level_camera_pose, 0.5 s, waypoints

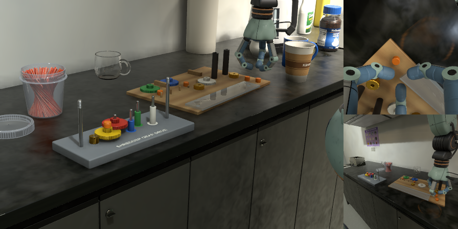R 258 396 1488, -1 100 0, -36 -1 -93, 23, tips 0 -19 133, 17 10 132, -17 10 132. Base. Camera 447, 1 34 94, 100 -3 0
R564599622499600500464499407023t500500500i500500500m500500500 B500500500

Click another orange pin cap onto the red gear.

R567602625499600501464501407023m500499500
